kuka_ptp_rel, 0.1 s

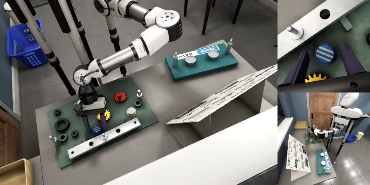R joints 15 94 99 121 123 74 -81, 400 -499 853, 25 -45 -86, -89 -46 -2, 54. Torso joints 608. Camera 770 -746 1580, -31 51 -80, 91 39 -10

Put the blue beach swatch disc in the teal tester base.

GRIP(45.5)
